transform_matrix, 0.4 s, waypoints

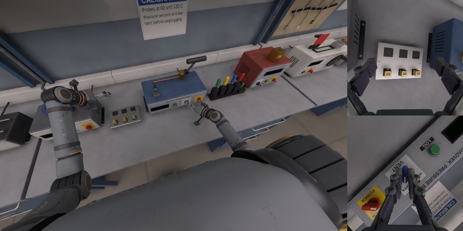R 549 -264 61, 85 35 -40, 4 71 70, 10. L 623 227 187, 48 -31 -82, 10 -91 40, 106. Camera 120 -21 697, 50 -16 -85, -30 -95 0
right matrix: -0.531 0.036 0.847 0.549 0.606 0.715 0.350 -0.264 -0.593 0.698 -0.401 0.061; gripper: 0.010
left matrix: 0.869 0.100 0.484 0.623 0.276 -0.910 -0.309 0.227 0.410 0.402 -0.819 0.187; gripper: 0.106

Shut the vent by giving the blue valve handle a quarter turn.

right matrix: -0.507 0.026 0.862 0.548 0.443 0.865 0.235 -0.262 -0.740 0.500 -0.450 0.061; gripper: 0.006
left matrix: 0.869 0.099 0.485 0.624 0.277 -0.910 -0.309 0.227 0.411 0.403 -0.818 0.187
